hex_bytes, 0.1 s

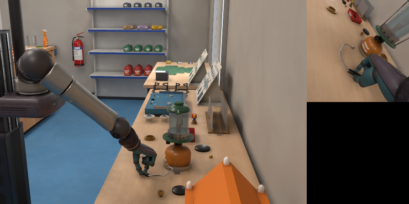R -38 614 1217, 0 100 -1, 79 0 62, 2, tips 15 34 124, 17 57 125, 6 44 63, -10 42 57, -22 42 51. Base. Camera 632, 0 27 96, 100 0 0

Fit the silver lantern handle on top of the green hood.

7DC7A58038367FD736FFF800800800800800800800800800800800800800800800800800800
